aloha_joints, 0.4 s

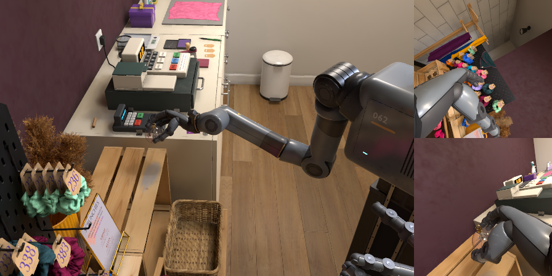R joints -7 -1 68 109 -160 34 -128, 350 -696 119, 81 -33 -48, -30 -94 13, 55, tips 17 10 123, 26 79 124, 6 85 124, -15 79 121. L joints 5 29 11 132 -111 42 -101, 489 105 444, 26 -95 17, -96 -26 4, 96, tips 17 13 122, 29 -106 124, 6 -107 125, -18 -107 121. Torso joints 783. Camera 918 231 924, -52 -60 -61, -75 66 -1
[0.093, 0.513, 0.186, 2.308, -1.938, 0.732, -1.763, 1.00, 0.017, 0.013, 0.122, 0.029, -0.106, 0.124, 0.006, -0.107, 0.125, -0.018, -0.107, 0.121, -0.130, -0.021, 1.189, 1.910, -2.800, 0.601, -2.229, 0.58, 0.017, 0.010, 0.123, 0.026, 0.079, 0.124, 0.006, 0.085, 0.124, -0.015, 0.079, 0.121, 0.783]

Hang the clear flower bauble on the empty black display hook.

[0.094, 0.513, 0.186, 2.310, -1.941, 0.734, -1.760, 1.00, 0.017, 0.013, 0.122, 0.029, -0.106, 0.124, 0.006, -0.107, 0.125, -0.018, -0.107, 0.121, -0.245, 0.087, 1.104, 2.116, -2.674, 0.940, -2.154, 0.42, 0.017, 0.020, 0.123, 0.027, 0.075, 0.124, 0.006, 0.079, 0.124, -0.016, 0.078, 0.121, 0.783]
